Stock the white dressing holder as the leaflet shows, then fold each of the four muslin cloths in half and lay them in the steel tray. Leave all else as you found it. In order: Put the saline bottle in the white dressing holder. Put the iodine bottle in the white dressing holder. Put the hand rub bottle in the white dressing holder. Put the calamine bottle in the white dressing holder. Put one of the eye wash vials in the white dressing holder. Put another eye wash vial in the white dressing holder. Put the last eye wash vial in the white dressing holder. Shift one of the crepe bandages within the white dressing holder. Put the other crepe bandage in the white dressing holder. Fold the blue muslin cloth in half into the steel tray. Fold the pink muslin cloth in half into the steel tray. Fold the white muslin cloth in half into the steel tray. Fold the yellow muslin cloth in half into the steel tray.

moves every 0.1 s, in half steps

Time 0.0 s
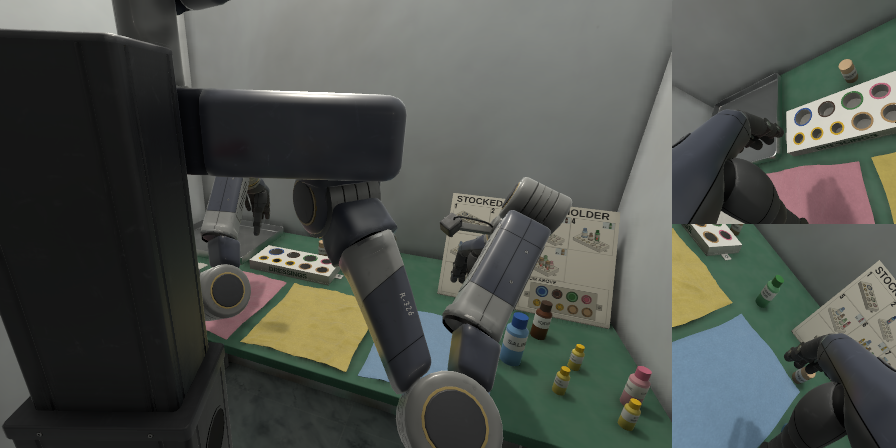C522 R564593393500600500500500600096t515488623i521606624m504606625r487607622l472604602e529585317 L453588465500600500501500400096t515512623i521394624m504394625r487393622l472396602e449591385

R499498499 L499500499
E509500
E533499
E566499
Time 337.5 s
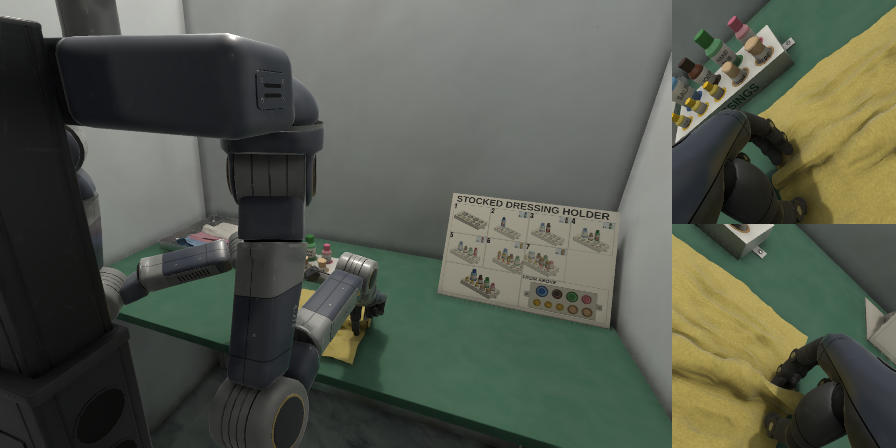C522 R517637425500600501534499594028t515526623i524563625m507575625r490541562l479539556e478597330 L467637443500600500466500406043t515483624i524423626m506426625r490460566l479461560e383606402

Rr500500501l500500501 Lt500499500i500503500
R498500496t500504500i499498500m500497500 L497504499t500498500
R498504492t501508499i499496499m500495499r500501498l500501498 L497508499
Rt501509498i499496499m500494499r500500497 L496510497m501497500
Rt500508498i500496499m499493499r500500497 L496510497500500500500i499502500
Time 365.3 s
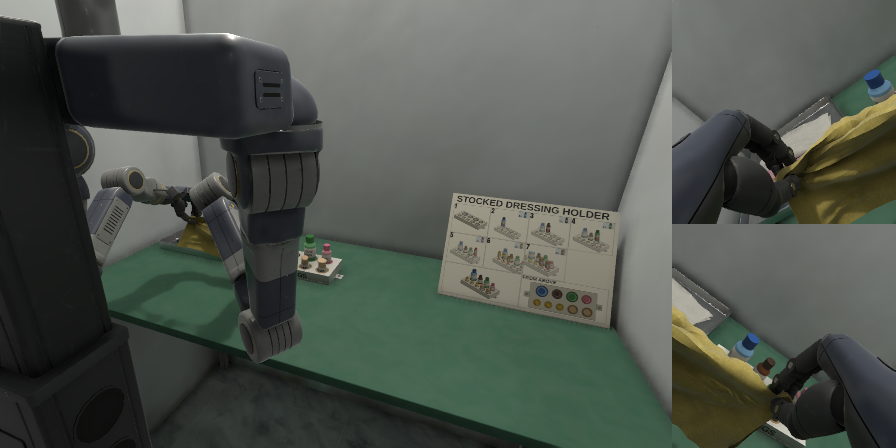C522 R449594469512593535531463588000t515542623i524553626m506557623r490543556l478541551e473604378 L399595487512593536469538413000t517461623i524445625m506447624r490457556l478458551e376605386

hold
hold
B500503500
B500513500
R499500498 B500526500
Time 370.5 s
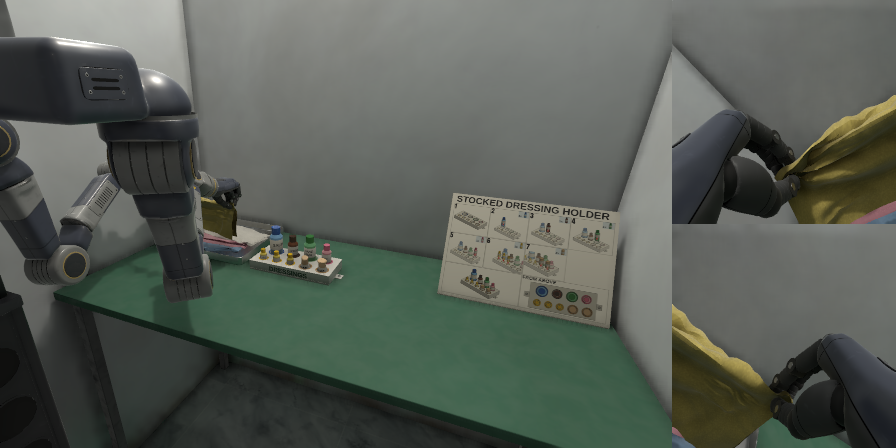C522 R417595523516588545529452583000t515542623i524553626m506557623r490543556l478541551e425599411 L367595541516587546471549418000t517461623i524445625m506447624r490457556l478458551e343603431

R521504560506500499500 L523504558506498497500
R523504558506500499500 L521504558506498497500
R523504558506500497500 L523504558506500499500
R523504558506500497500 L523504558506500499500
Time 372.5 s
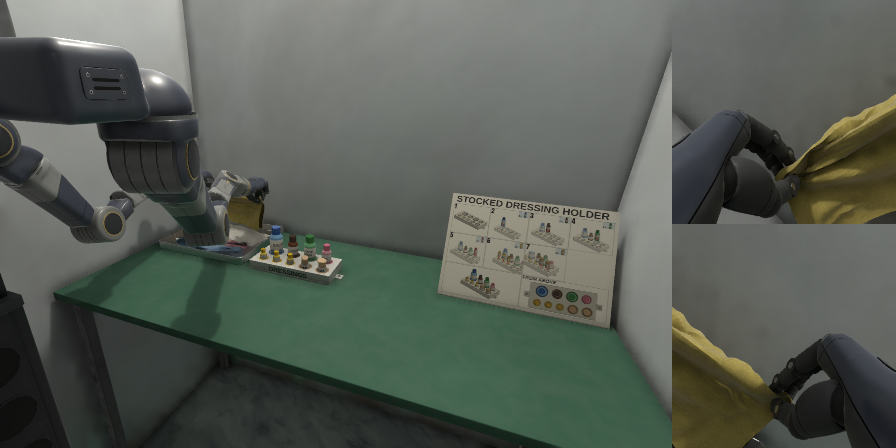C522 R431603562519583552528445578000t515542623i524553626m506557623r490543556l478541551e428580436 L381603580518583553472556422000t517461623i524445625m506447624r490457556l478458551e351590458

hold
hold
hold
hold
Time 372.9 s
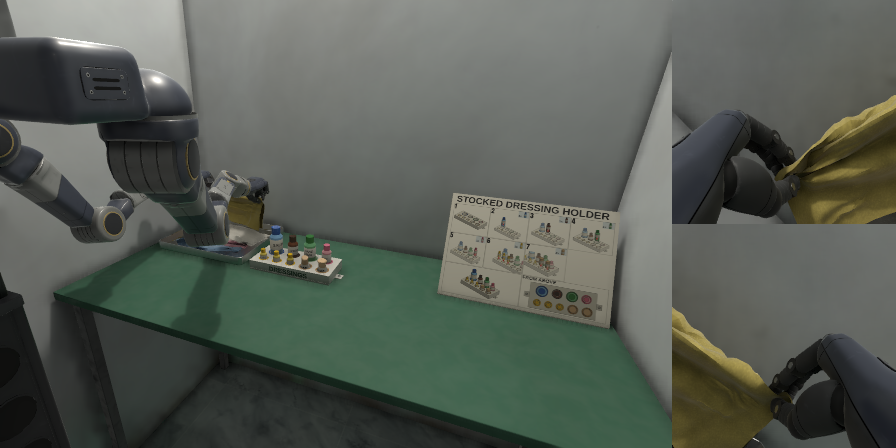C522 R431603562519583552528445578000t515542623i524553626m506557623r490543556l478541551e428580436 L381603580518583553472556422000t517461623i524445625m506447624r490457556l478458551e351590458

hold
hold
hold
hold
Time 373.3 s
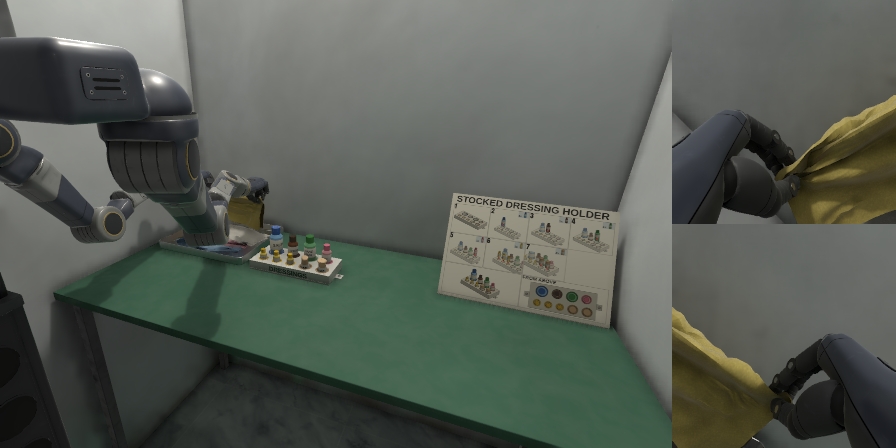C522 R431603562519583552528445578000t515542623i524553626m506557623r490543556l478541551e428580436 L381603580518583553472556422000t517461623i524445625m506447624r490457556l478458551e351590458

hold
hold
hold
hold
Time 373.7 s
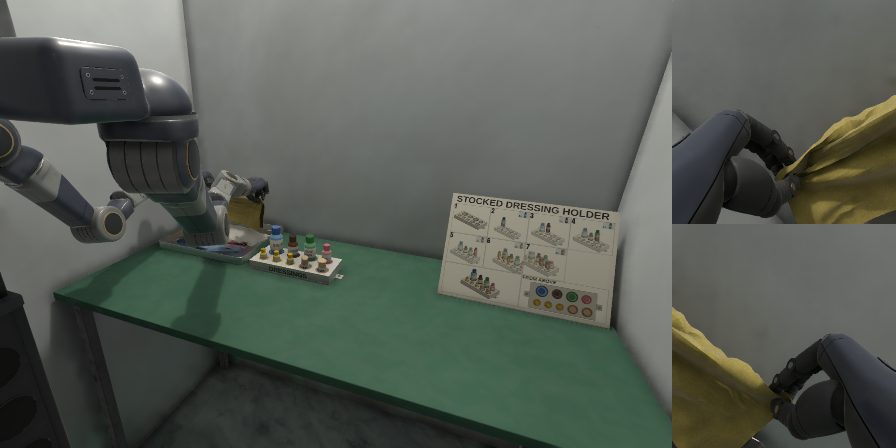C522 R431603562519583552528445578000t515542623i524553626m506557623r490543556l478541551e428580436 L381603580518583553472556422000t517461623i524445625m506447624r490457556l478458551e351590458

R502506498 L502514498
R502514498502500500500 L501530496
R500518498 L501538496502500498500
R500518496 L502536498
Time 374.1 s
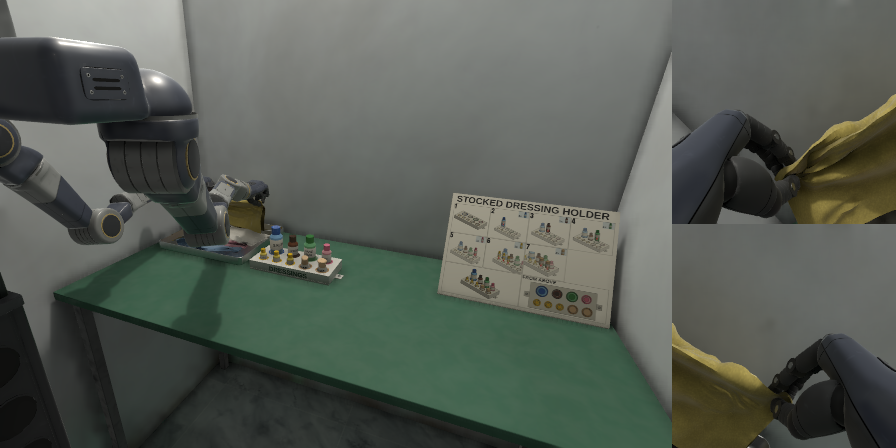C522 R431606562519583553528444578000t515542623i524553626m506557623r490543556l478541551e428580436 L382610580519582554473557422000t517461623i524445625m506447624r490457556l478458551e350591457

R501518496502500498500 L500536498
R501516494 L500534496502500500500
R499514488 L499528488
R496510482 L496520480
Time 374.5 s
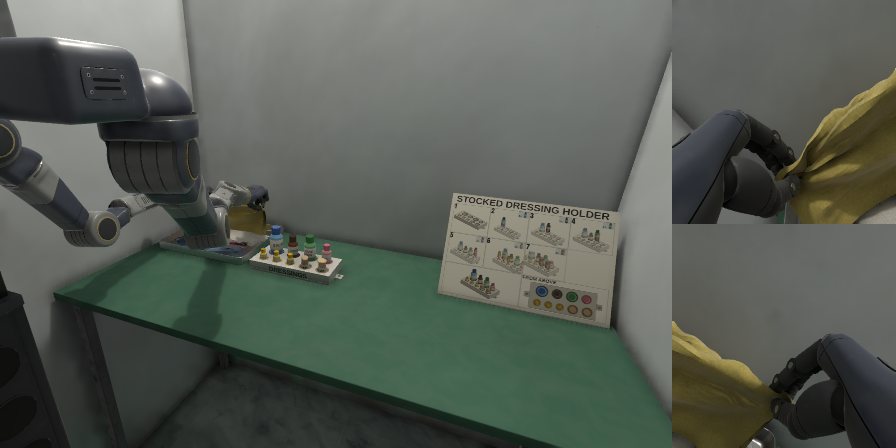C522 R431610561519582553528443578000t515542623i524553626m506557623r490543556l478541551e428581435 L381617579519582554473557423000t517461623i524445625m506447624r490457556l478458551e348592456

R493510479 L493516479
R493508477 L493516479
R493510477 L493518479
R495510478 L495516478
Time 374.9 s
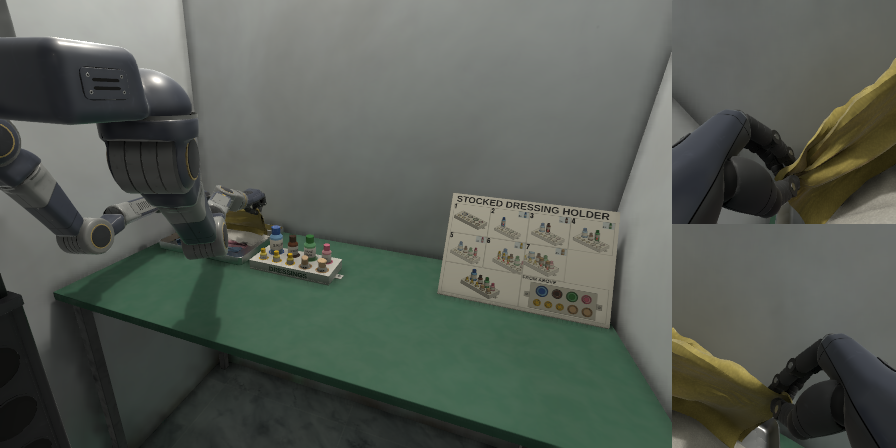C522 R429612557519582553528443578000t515542623i524553626m506557623r490543556l478541551e428585432 L380621575519582554473558423000t517461623i524445625m506447624r490457556l478458551e346595452

R493514477 L493514477
R493516475 L493508475
R493516473 L493506473498500500500
R492516471498500502500 L492508471
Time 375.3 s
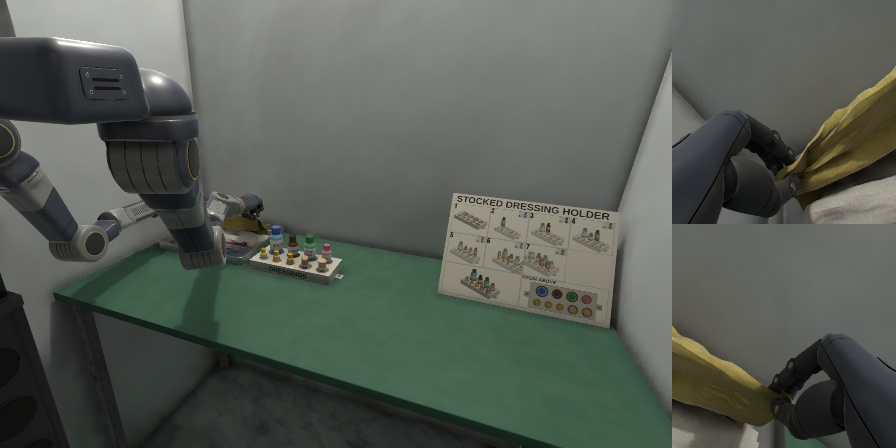C522 R427616552519582553528443578000t515542623i524553626m506557623r490543556l478541551e428589427 L378623569519582554473557422000t517461623i524445625m506447624r490457556l478458551e345598447

R492516471 L493506473498500502500
R493516473498500500500 L493506473
R491516473 L491506473498500500500
R491514473498500500500 L491506473498500500500
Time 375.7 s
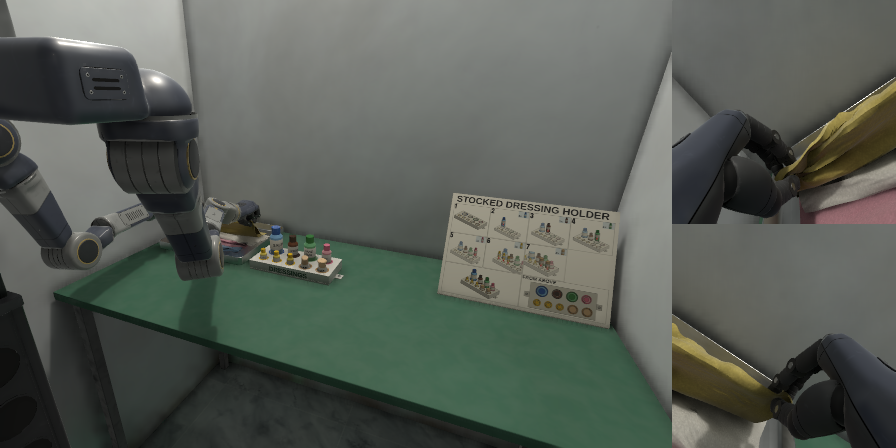C522 R425620546519583552528445579000t515542623i524553626m506557623r490543556l478541551e428593422 L376625564519583553472556422000t517461623i524445625m506447624r490457556l478458551e343600441

R491514473496500500500 L491506473498500500500
R493516473 L491506473496500502500
R493514473498500502500 L493504473
R493514473496500502500 L493506473498500500500
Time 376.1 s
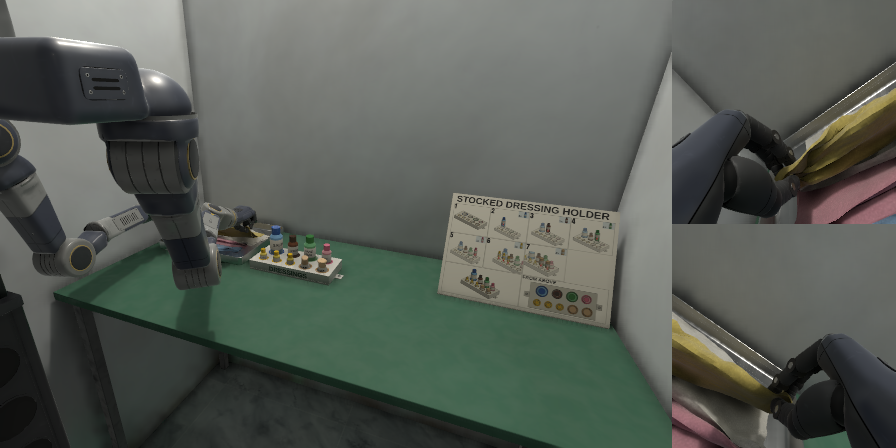C522 R423624540518585550528447580000t515542623i524553626m506557623r490543556l478541551e428596417 L374627558518584551472554421000t517461623i524445625m506447624r490457556l478458551e342602436

R493512473 L493504473496500500500
R491512473498500500500 L493504473
R491514473496500500500 L493504475498500502500
R493512475 L491504475496500500500
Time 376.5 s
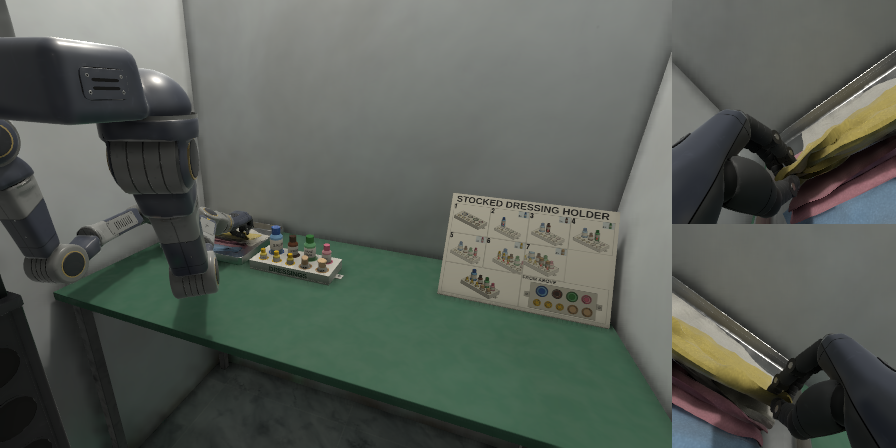C522 R421627535518586548529449581000t515542623i524553626m506557623r490543556l478541551e428598413 L372628553517586549471552419000t517461623i524445625m506447624r490457556l478458551e341604431

R493512475498500502500 L491504473496500500500
R493510475498500502500 L491504475
R496506482 L496502484
hold
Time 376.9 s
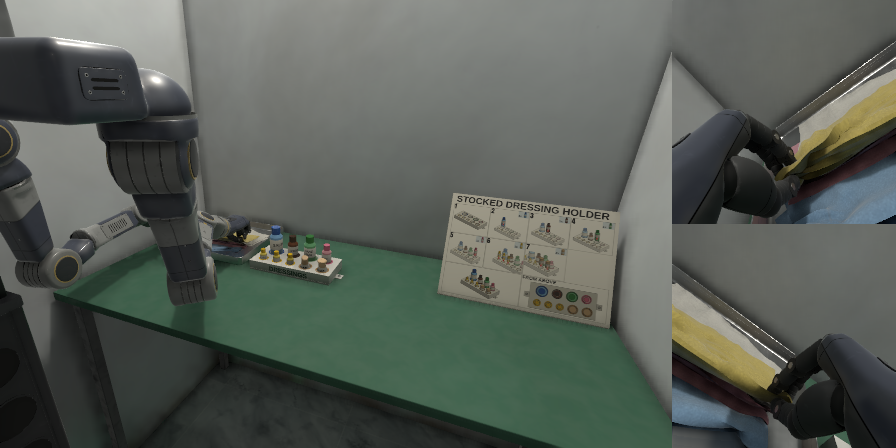C522 R420629531517587547529450582000t515542623i524553626m506557623r490543556l478541551e428600409 L370629549517586548471551419000t517461623i524445625m506447624r490457556l478458551e340605427

hold
hold
hold
R499500494498500500500 L499500492498500500500
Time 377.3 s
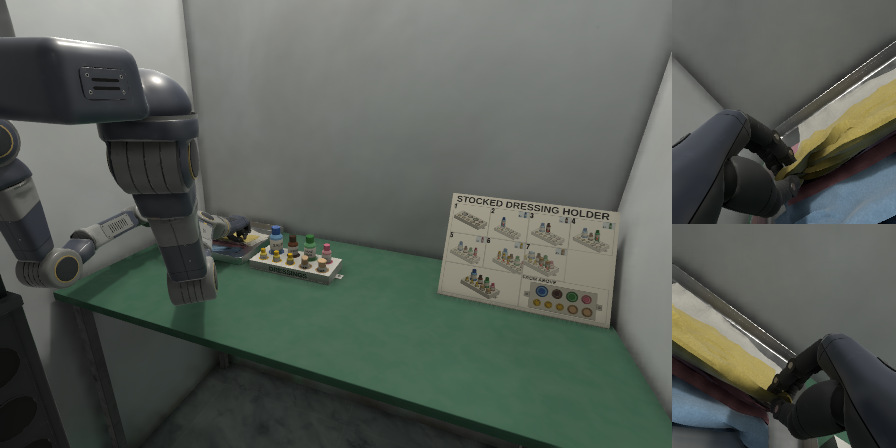C522 R420629531517587547529450582000t515542623i524553626m506557623r490543556l478541551e428600409 L371629549517586548471550418000t517461623i524445625m506447624r490457556l478458551e340605427

R497502488496500500500 L497502488496500502500
R496502486496500502500 L497502488494500503500
R497502488496500502500 L497500488
L499500492498500500500
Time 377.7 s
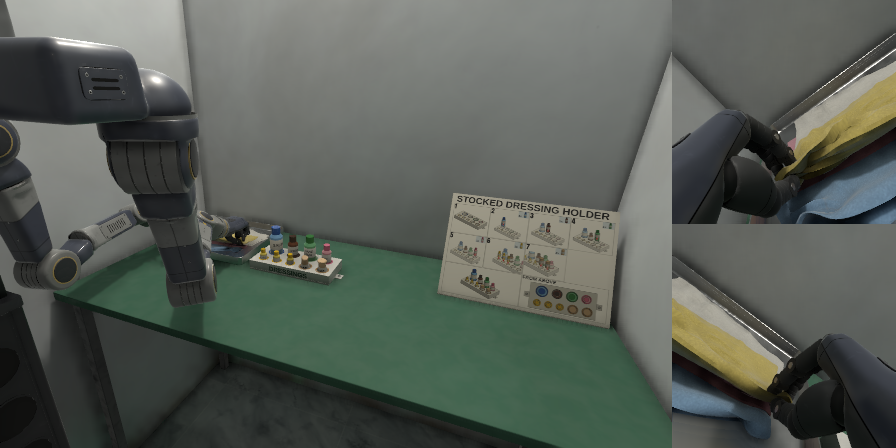C522 R419630528516588544530453583000t515542623i524553626m506557623r490543556l478541551e428600408 L370630546516588545471547417000t517461623i524445625m506447624r490457556l478458551e339605426

hold
hold
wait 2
L500496498
hold
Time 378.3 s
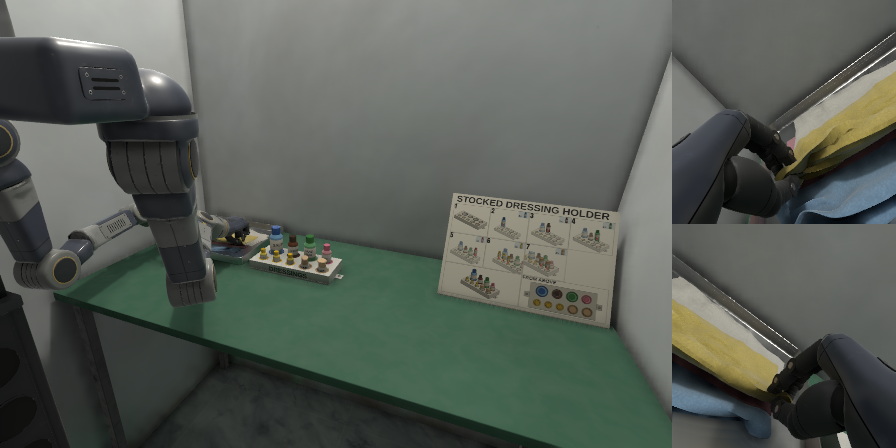C522 R419630528516588544530453583000t515542623i524553626m506557623r490543556l478541551e428600408 L370630546516588544471547417000t517461623i524445625m506447624r490457556l478458551e339605426

L502496498
hold
hold
hold
R500496496t501506498i498494498m500499500r500500501l500500501 L500496496t499493498i499504499m499502499
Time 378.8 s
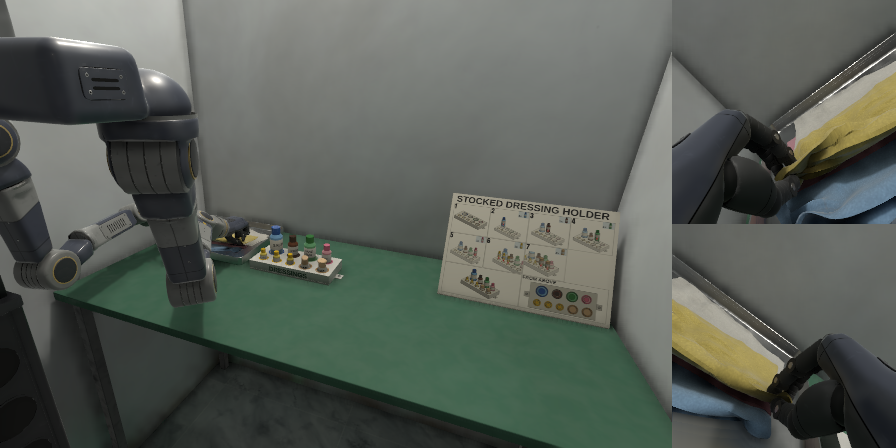C522 R419630528516588544530453583000t515542623i524553626m506557623r490543556l478541551e428600408 L370630546516588544471547417000t517461623i524445625m506447624r490457556l478458551e340605426

R500494496t501498500i499502499m500503501r500499502l501498502 L500494496t499501499i500497500m500496500r500502504l500500502
R499492494t500488501i500513500m500508501r500499505l501499504 L499494494t498510501i500490501m500488501r500503508l501503505
R499492494t500485502i500516501m500509502r500498505l500499505 L499492494t499513501i500488500m500487501r500501506l501503507
R499492492t500487501i500512500m500507501l500499504 L499492492m500490501r500500503
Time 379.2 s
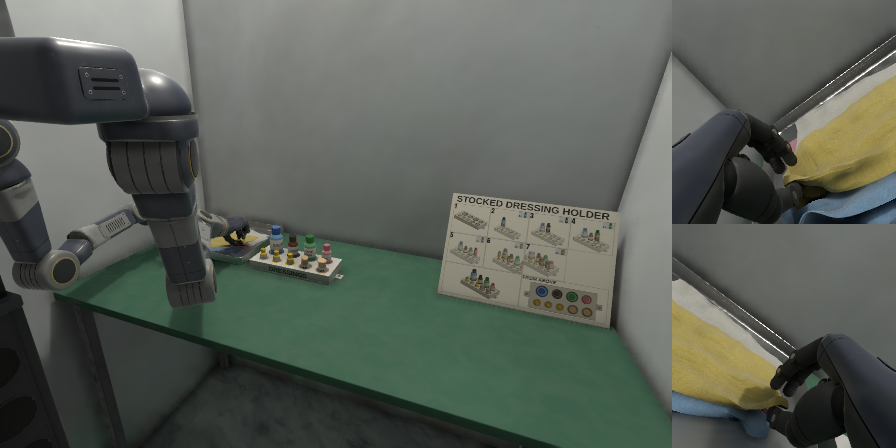C522 R419628528516588544530453583021t515530624i524566626m506565625r490541561l478540555e428600408 L370628546516588545471547417020t515471624i524435625m506435625r490459563l479461557e339605426

R499492492t500494501r500500502l500500502 L499490492i500496500r500500502l500500504
R499490490t500498500i500500499r500500502l501500502 L497490490r500500502l500500502
R497488488r500500502 L497490490r500500502
R497488488r500500502l500500502 L497488488r500500502
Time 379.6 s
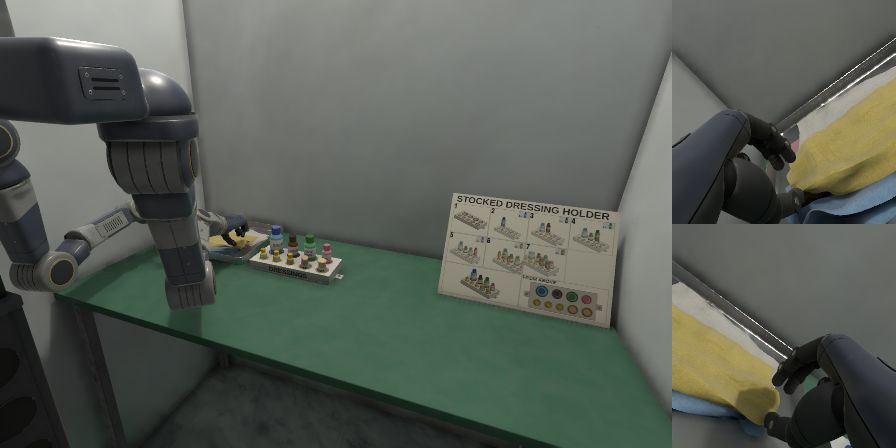C522 R418626526516588544530453583026t515526624i524567625m506568625r490541564l479539558e428601406 L369627544516588545471547417026t515474624i524433625m506432625r490459565l478461560e339605424

R497484488r500500502l500500502 L496484486
R496478486 L496478484
R496472484r500499501 L496472484
R496466482498500500500r500499501 L494466483498500502500
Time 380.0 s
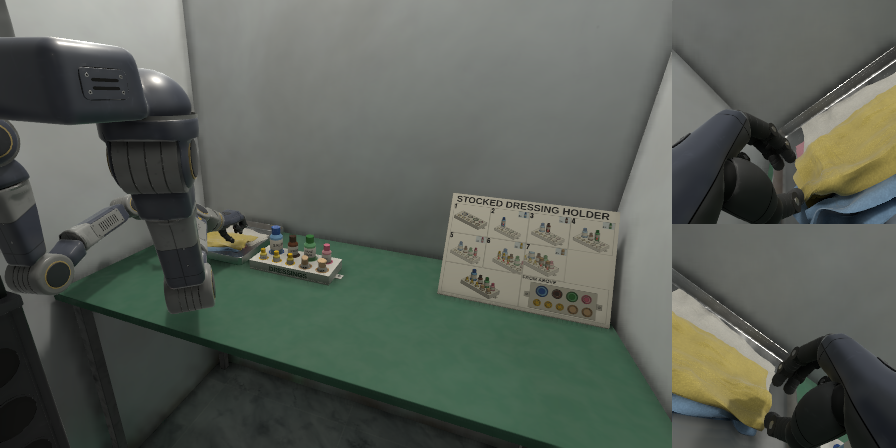C522 R417621523516588544530453583026t515526624i524567625m506568625r490541566l478539560e428601405 L368622541516588544471547417026t515474624i524433625m506432625r490459566l478461560e338605422

R494460481496500500500 L494458483496500502500
R494454481494500501500 L494452483496500500500
R496450482494500503500 L496448482496500500500
R496448484496500502500 L494448483496500502500
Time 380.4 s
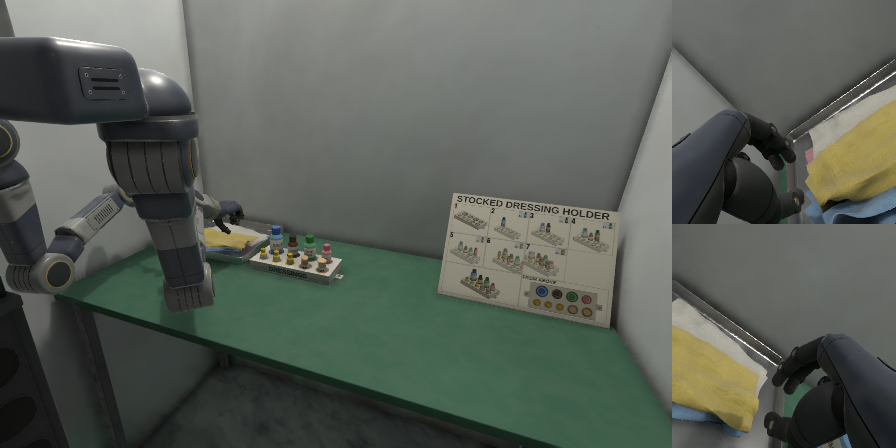C522 R416611519514590541530457585026t515526624i524567625m506568625r490540566l478539560e428601405 L367611537514590542470544415026t515474624i524433625m506432625r490459566l478461560e338605423

R496450484496500500500 L496452484496500502500
R497468490 L497470490
hold
L500498498
hold
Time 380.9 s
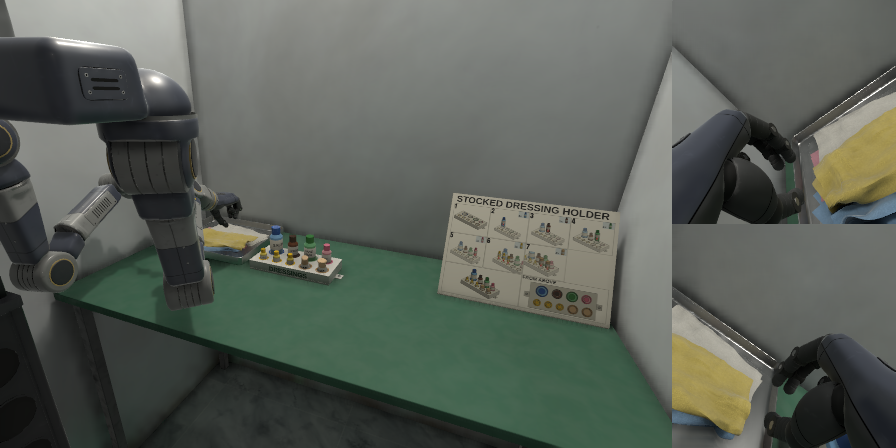C522 R415606518514591539530458586026t515526624i524567625m506568625r490540566l478539560e427601407 L366606536514590540470543415026t515474624i524433625m506432625r490459566l478461560e339605424

L500500500t500504500i500495500m500495500
L498512514498500502500t500512500i500488500m500488500
L496526531499498504500
L495530539499498506500e518494528
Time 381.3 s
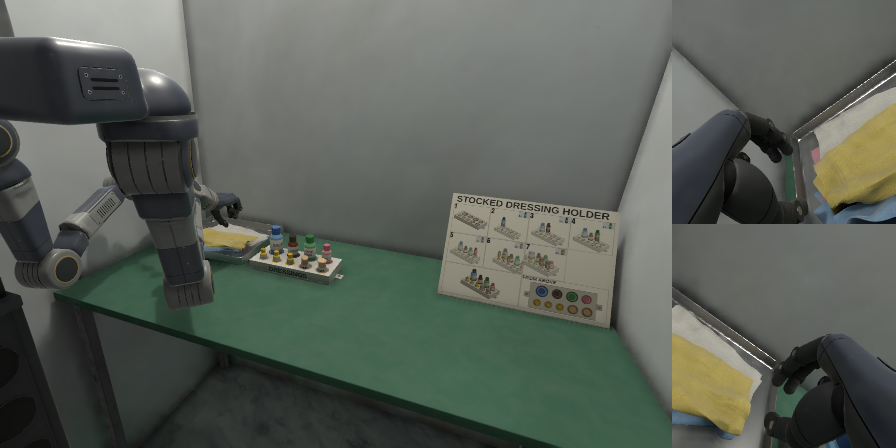C522 R415606518514591539530458586026t515526624i524567625m506568625r490540566l478539560e427601407 L365610540511591540470541414048t515484624i524422625m506421625r490459566l478461560e340605427

L493530539499498506500
L494530537499498506500
L492532537499498506500
R500498496 L496532533499498506500
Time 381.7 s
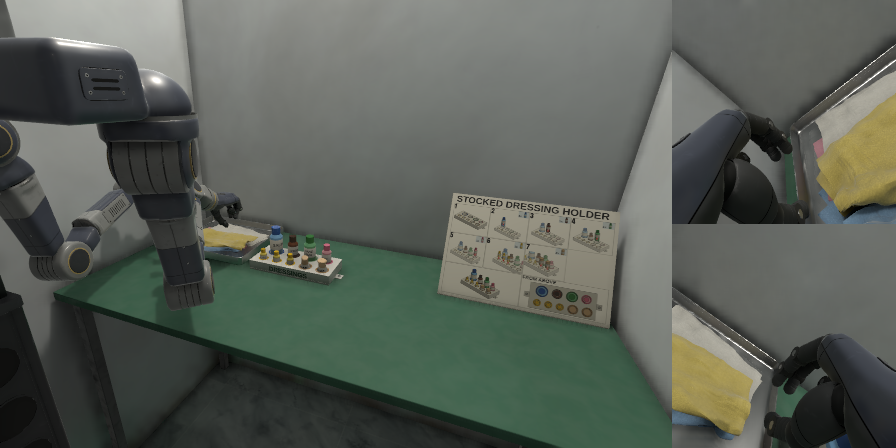C522 R416606518514591539530458586026t515526624i524567625m506568625r490540566l478539560e427601407 L363618549507592538469538413050t515486624i524421625m506420625r490459566l478461560e343603433

L495530529499498504500
L497530523499498504500
L498530518499498504500
L502530516499498504500
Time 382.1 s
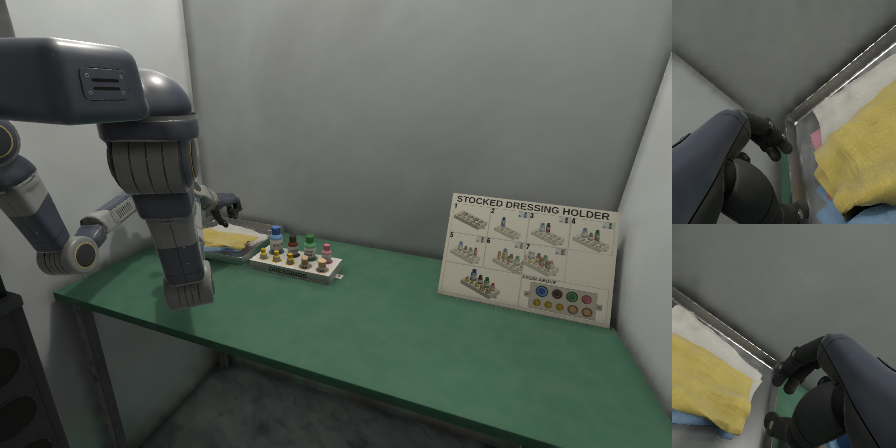C522 R415606518514591539530458586026t515526624i524567625m506568625r490540566l478539560e427601407 L363625555503593536469536412050t515486624i524421625m506420625r490459566l478461560e344602437

L502530514499498504500
L501526510
L501516508
L500514504
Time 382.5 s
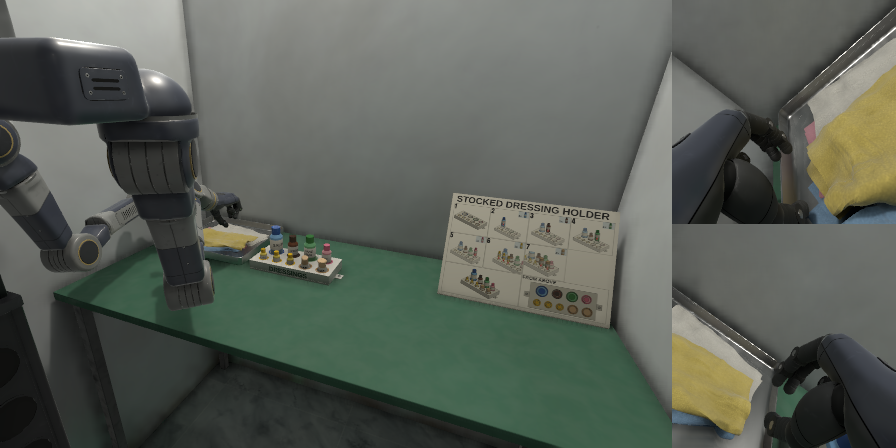C522 R415606518514591539530458586026t515526624i524567625m506568625r490540566l478539560e427601407 L363630557502593536469535411050t515486624i524421625m506420625r490459566l478461560e344601440

L502512502
L502508500
hold
hold
hold
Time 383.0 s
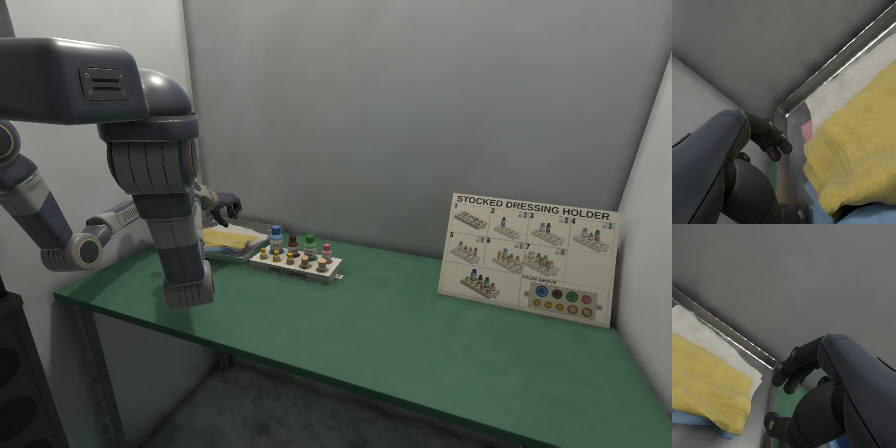C522 R415606518514591539530458586026t515526624i524567625m506568625r490540566l478539560e427601407 L363632558502593536469535411050t515486624i524421625m506420625r490459566l478461560e344601440

L498502496
L498508496
L500508496
L500506498
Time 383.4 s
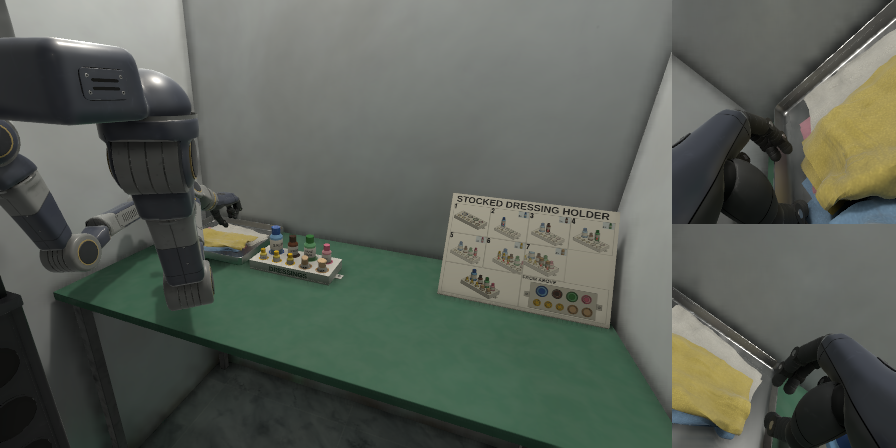C522 R415606518514591539530458586026t515526624i524567625m506568625r490540566l478539560e427601407 L363633557502593536469535411050t515485624i524421625m506420625r490459566l478461560e344601440

hold
L502506500
L502506504
L503506508
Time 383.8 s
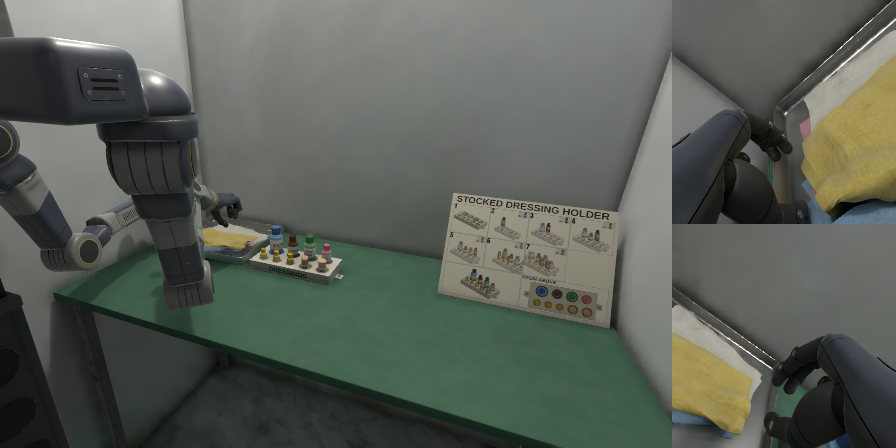C522 R415606518514591539530458586026t515526624i524567625m506568625r490540566l478539560e427601407 L363633558502593536469535411050t515486624i524421625m506420625r490459566l478461560e344601440

L503506510t500500501
L503506510
L503506510
L503508510
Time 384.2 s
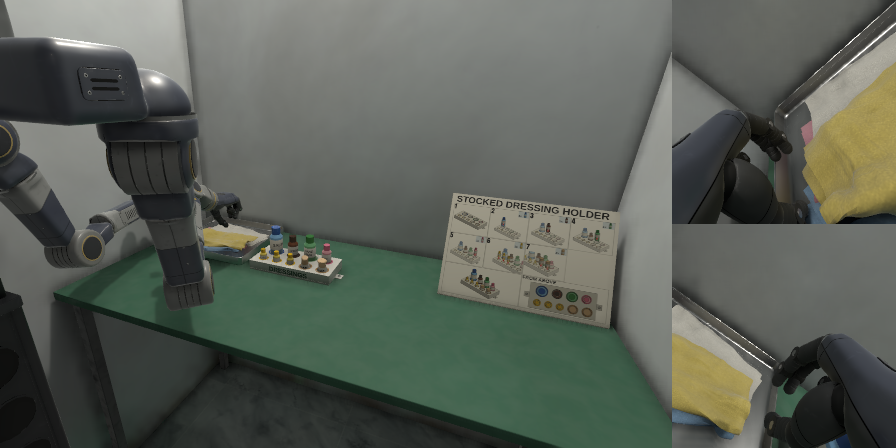C522 R415606518514591539530458586026t515526624i524567625m506568625r490540566l478539560e427601407 L363633560502593536469534411049t514485625i524421625m506420625r490459566l478461560e345600443

L503508508t501501500
L503506506
L502508504
hold
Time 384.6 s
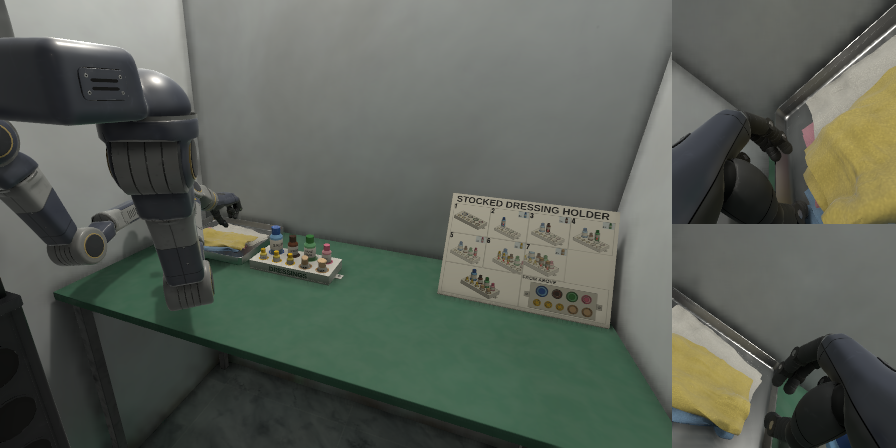C522 R415606518514591539530458586026t515526624i524567625m506568625r490540566l478539560e427601407 L364633562502593536469534411050t514486624i524421625m506420625r490459566l478461560e345599444

hold
L502500498
L500494500
L502486504498502500500
L505480509496502499500
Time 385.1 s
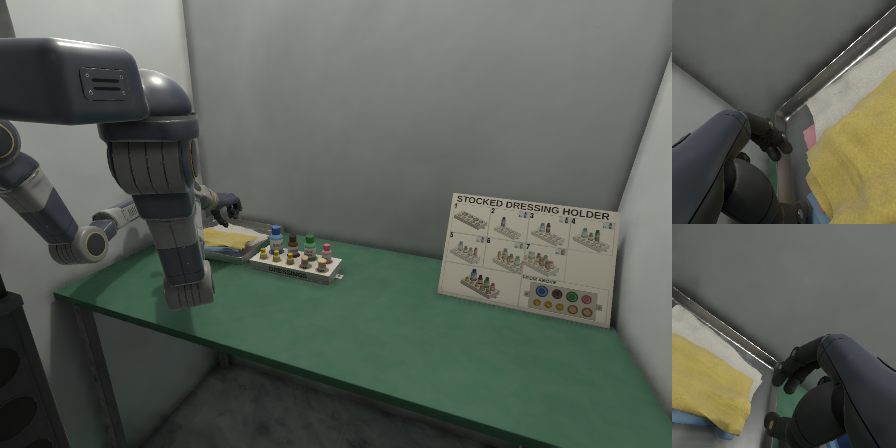C522 R415606518514591539530458586026t515526624i524567625m506568625r490540566l478539560e427601407 L364632563502594534468533411050t515486625i524421625m506420625r490459566l478461560e346598445

L512482519494500499500
L515490524492500499500
L517498524492502499500
L515504522492502499500
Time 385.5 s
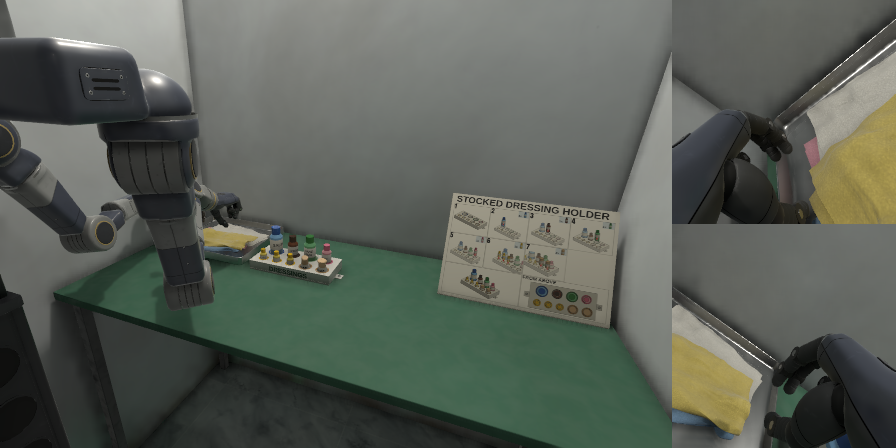C522 R415606518514591539530458586026t515526624i524567625m506568625r490540566l478539560e427601407 L367631568503596528468528409050t515486625i524421625m506420625r490459566l478461560e348594452

L512508515
L507508507
L504504500500500500500
L502500498
hold
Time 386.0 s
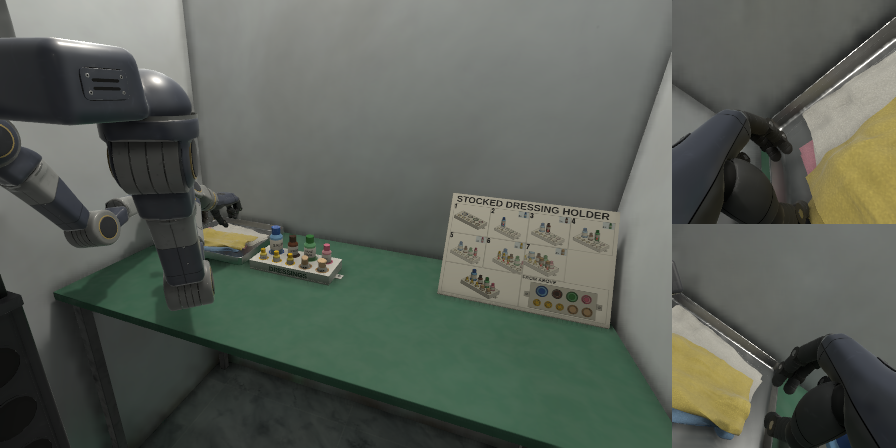C522 R415606518514591539530458586026t515526624i524567625m506568625r490540566l478539560e427601407 L369633570503596526468526409050t515486625i524421625m506420625r490459566l478461560e348592456

hold
L502502498
L502506498
L502506498
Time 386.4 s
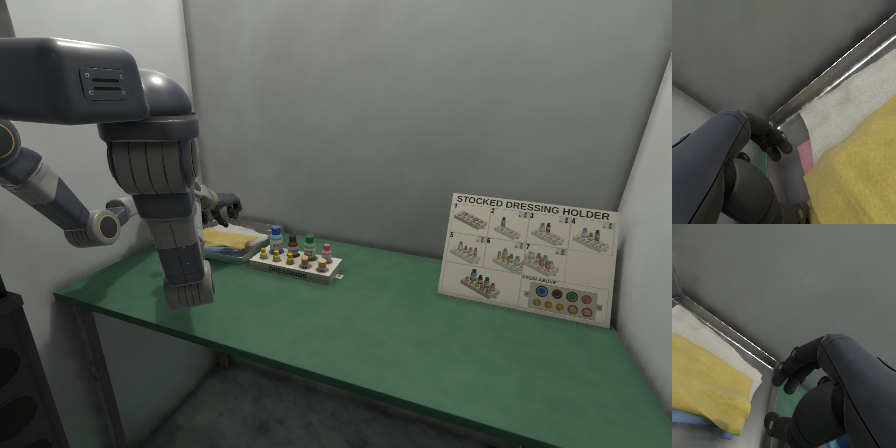C522 R415606518514591539530458586026t515526624i524567625m506568625r490540566l478539560e427601407 L369634570503596526468526409050t515486625i524421625m506420625r490459566l478461560e348592456

L502504500
L502504498t500499500
L502504498
L502504502
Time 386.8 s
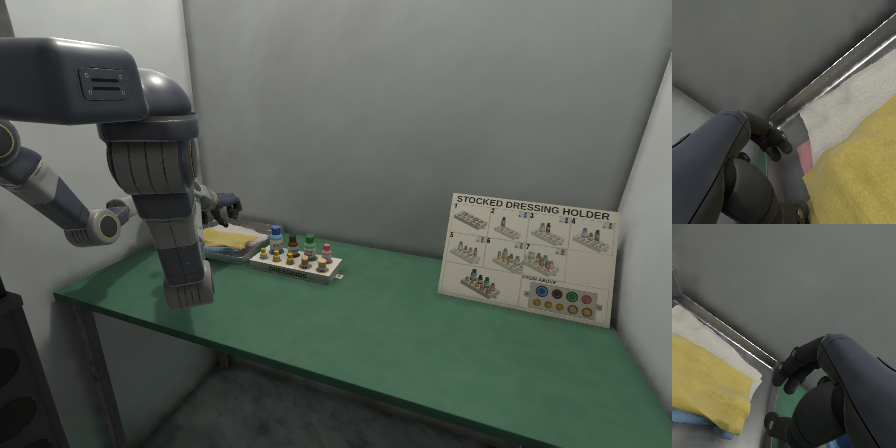C522 R415606518514591539530458586026t515526624i524567625m506568625r490540566l478539560e427601407 L369634570503596527468526409050t515486624i524421625m506420625r490459566l478461560e348591456

L503504508
L503504510
L505504509
L505504509
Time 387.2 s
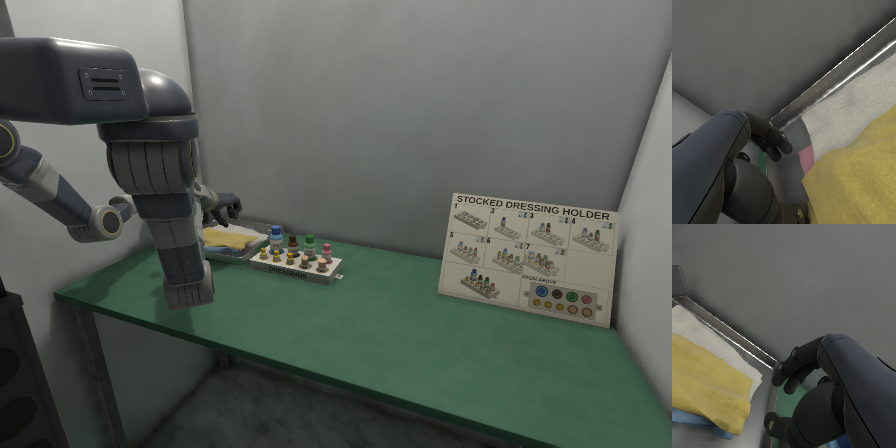C522 R415606518514591539530458586026t515526624i524567625m506568625r490540566l478539560e427601407 L370634573503596526468526409050t515485624i524421625m506420625r490459566l478461560e349590459

L505504511
L505504511
L503504510
L503504510
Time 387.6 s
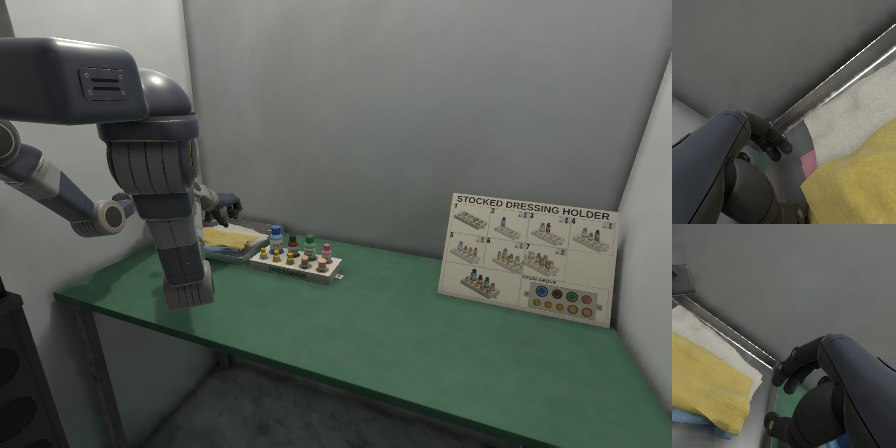C522 R415606518514591539530458586026t515526624i524567625m506568625r490540566l478539560e427601407 L371634576503596526468526409050t515485624i524421625m506420625r490459566l478461560e349587462

L503504510
L503504506
Lt501501500
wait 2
L498498496
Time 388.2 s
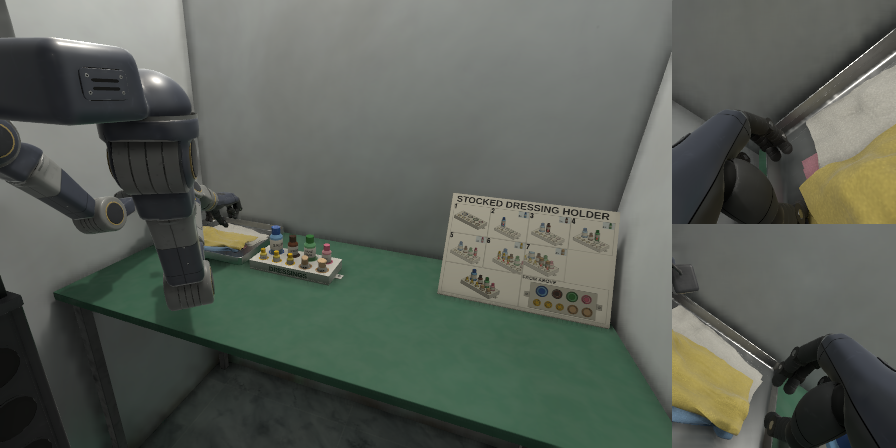C522 R415606518514591539530458586026t515526624i524567625m506568625r490540566l478539560e427601407 L371634577503596526468526409050t515486624i524421625m506420625r490459566l478461560e349585464

L495490495
L495478493502500498500
L497468488504500498500
L498460482504500500500t499500500
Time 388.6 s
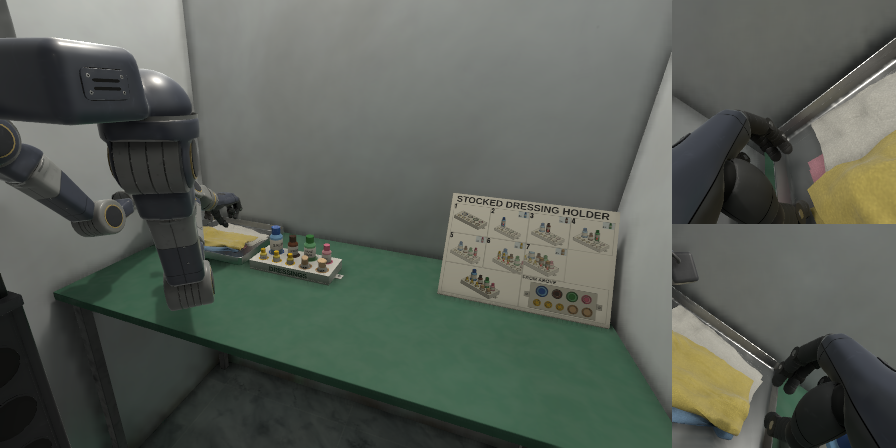C522 R415606518514591539530458586026t515526624i524567625m506568625r490540566l478539560e427601407 L370630576504596527468527409050t516486624i524421625m506420625r490459566l478461560e349587462

L499456474506500499500
L497454458506500497500
L495456442505500495500
L494456436507502493500
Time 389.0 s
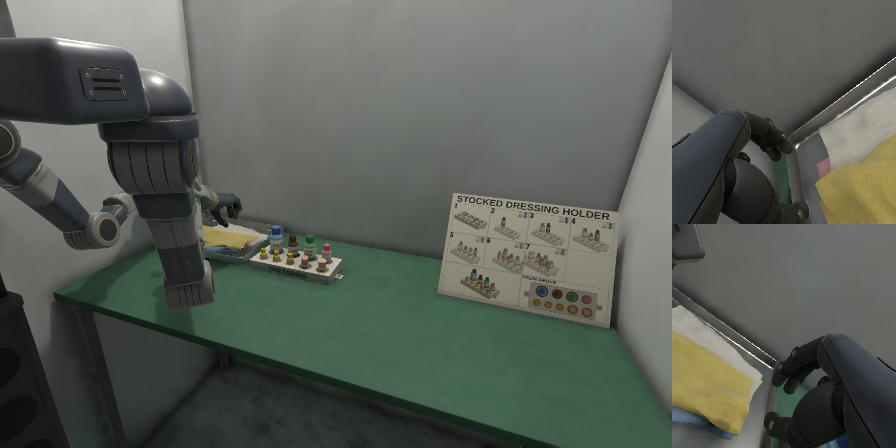C522 R415606518514591539530458586026t515526624i524567625m506568625r490540566l478539560e427601407 L370620568506595532469532411050t515486624i524421625m506420625r490459566l478461560e348594453

L494458432507502493500
L493458430505500495500
L493460430505500495500
L491466429503502496500
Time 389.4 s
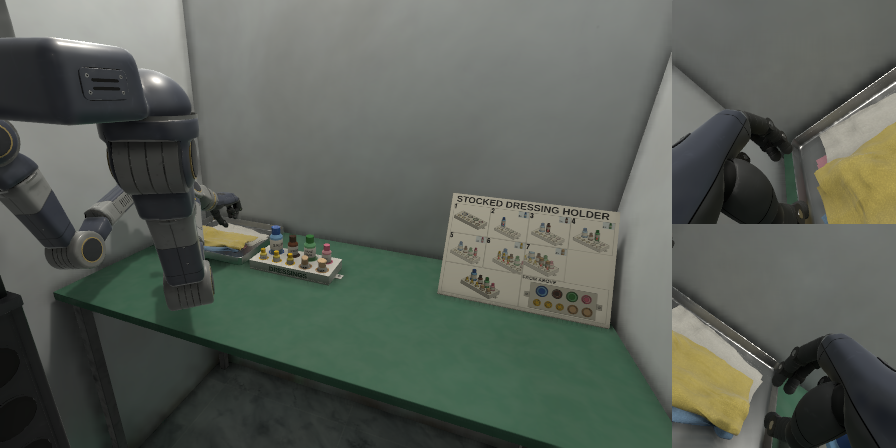C522 R415606518514591539530458586026t515526624i524567625m506568625r490540566l478539560e427601407 L368611553510592537470538413050t515486624i524421625m506420625r490459566l478461560e345601440

L489472427501502496500
L487474425503502496500
L489476431
L495486456
